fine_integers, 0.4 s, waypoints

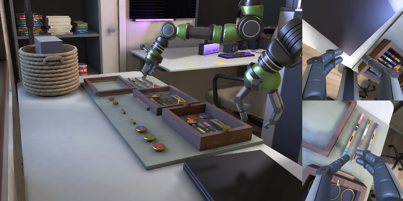R 257 -601 843, -21 -50 -84, -96 -6 28, 13, tips 0 -16 146, 12 14 147, -12 15 147. L 564 66 889, -1 0 -100, 8 -100 0, 47, tips 0 32 145, 12 -32 147, -12 -32 147. Base. Camera 1313 333 1196, -72 -61 -33, -66 75 2
25671,-60054,84316,19501,-16979,2398,1308,0,-1562,14582,1152,1394,14661,-1152,1517,14707,56383,6597,88905,31385,1328,-79,4670,0,3228,14513,1151,-3153,14657,-1152,-3152,14657,0,0,0

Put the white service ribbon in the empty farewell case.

19841,-68919,82646,18818,-16124,2531,1342,0,-1603,14583,1152,1368,14631,-1152,1506,14711,56384,6580,88897,31395,1328,-80,4697,0,3256,14517,1151,-3158,14727,-1152,-3158,14727,-4,-5,-1
